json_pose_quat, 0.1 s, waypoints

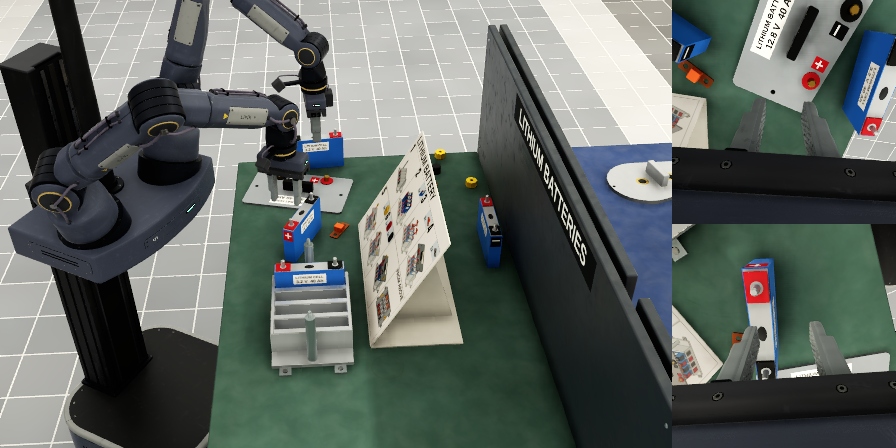R 422 117 996, 0 0 -100, -99 -13 0, 47. L 382 341 1042, 0 0 -100, -57 82 0, 33. Base. Camera 1271 -1191 2071, -39 70 -60, 89 46 -3
{"right": {"position": [0.422, 0.117, 0.996], "rotation": [0.000, 0.750, -0.661, -0.002], "gripper": 0.047}, "left": {"position": [0.382, 0.341, 1.042], "rotation": [0.000, 0.297, -0.955, 0.002], "gripper": 0.033}, "base": [0.000, 0.000, 0.000]}

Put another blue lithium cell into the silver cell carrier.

{"right": {"position": [0.447, 0.141, 0.985], "rotation": [-0.001, 0.736, -0.677, 0.002]}, "left": {"position": [0.382, 0.341, 1.041], "rotation": [0.000, 0.294, -0.956, 0.000]}}
